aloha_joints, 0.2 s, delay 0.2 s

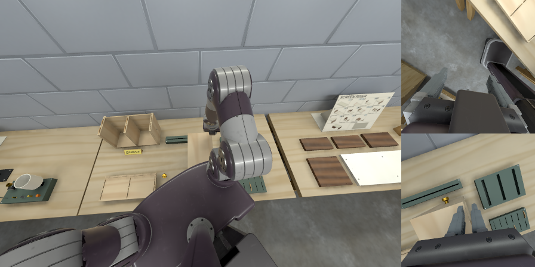R joints 24 -13 69 108 -69 10 -97, 289 -329 1053, 12 -23 -97, -64 -76 11, 18. L joints 81 7 39 115 0 19 -81, 104 463 1079, 0 0 -100, 1 -100 0, 94. Torso joints 882. Base. Head -34 60. Camera -5 -37 1741, 41 -28 -87, -57 -82 0
[1.413, 0.119, 0.686, 2.011, 0.004, 0.325, -1.411, 1.00, 0.415, -0.224, 1.205, 1.890, -1.202, 0.177, -1.694, 0.20, 0.882, 0.000, 0.000, 0.000, -0.601, 1.050]

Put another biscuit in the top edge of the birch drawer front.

[1.414, 0.120, 0.688, 2.011, 0.006, 0.322, -1.413, 1.00, 0.746, -0.173, 1.278, 2.004, -1.742, 0.242, -1.661, 0.20, 0.883, 0.000, 0.000, 0.000, -0.601, 1.049]
